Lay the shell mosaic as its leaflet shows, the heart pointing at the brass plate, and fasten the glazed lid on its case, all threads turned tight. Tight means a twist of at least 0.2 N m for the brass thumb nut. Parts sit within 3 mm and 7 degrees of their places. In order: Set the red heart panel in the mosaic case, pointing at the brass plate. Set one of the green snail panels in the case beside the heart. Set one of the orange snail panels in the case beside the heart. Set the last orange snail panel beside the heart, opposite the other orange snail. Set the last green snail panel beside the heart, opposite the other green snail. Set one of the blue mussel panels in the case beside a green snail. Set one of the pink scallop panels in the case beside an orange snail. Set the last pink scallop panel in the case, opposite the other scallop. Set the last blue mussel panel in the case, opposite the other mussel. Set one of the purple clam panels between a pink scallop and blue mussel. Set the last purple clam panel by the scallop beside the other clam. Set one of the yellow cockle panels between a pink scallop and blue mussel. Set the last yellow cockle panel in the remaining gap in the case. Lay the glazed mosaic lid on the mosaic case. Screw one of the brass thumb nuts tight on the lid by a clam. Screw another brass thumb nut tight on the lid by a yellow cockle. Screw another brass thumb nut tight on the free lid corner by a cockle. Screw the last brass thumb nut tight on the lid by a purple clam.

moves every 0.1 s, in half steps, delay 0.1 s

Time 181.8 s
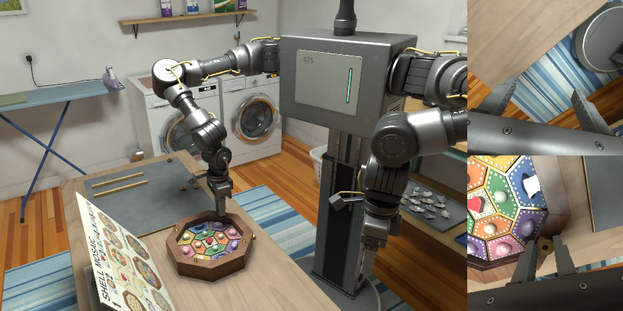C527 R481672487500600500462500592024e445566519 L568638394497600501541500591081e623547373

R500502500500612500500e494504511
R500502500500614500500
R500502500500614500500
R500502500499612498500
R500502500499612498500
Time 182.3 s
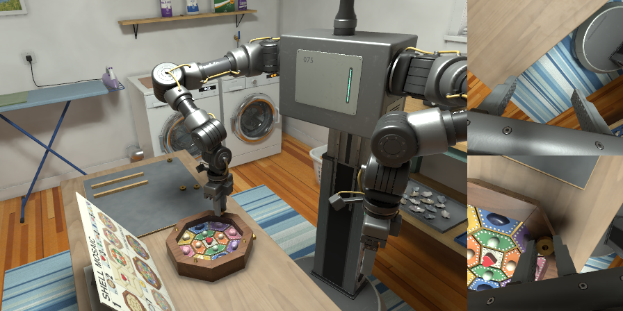C527 R481672487500600500557500582024e445569521 L568638394497600501541500591081e622547373

R500502500500614500500e497506508
R500502500500614500500
R500502500500614500500
R500502500500614500500e498506507
R500502500500612500500
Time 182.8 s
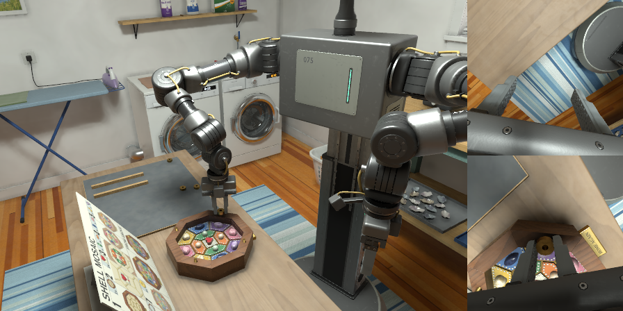C527 R482672487500600500600500495024e444573524 L568638394497600501541500591081e623547373

R500502500500616500500
R499502498500614500500
R499502498500614500500e498506507
R499502498498612501500
R499502498498612501500
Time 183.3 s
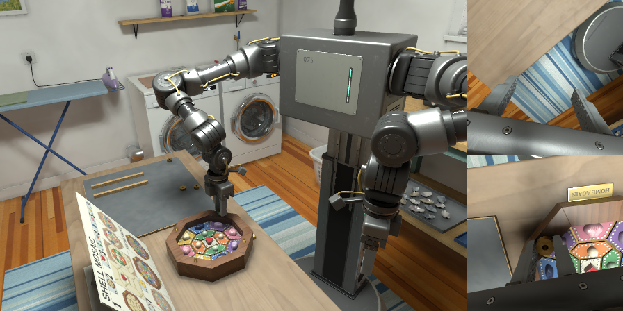C527 R482672487500600500548500412024e444577526 L568638394497600501541500591081e622546373

R497502500500614500500e498504507
R498502501500616500500
R498502501498612501500e497500505
R498502501498614501500e497486497
R498502501500614500500
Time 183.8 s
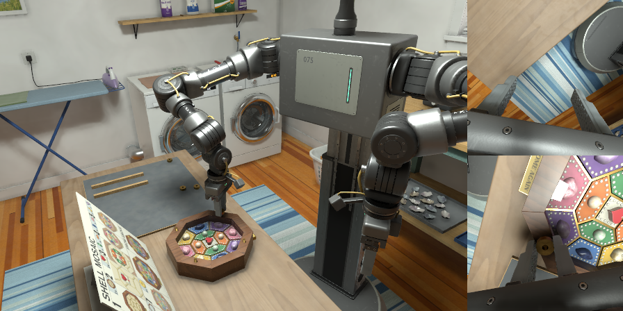C527 R482672487500600500452500412024e444580527 L568638393497600501541500591081e622547373

R498502501500614500500e498496501
R498502501500612500500
R498502501500612500500e499490498
R498502501500614500500e499486496
R498502501500614500500e497490500
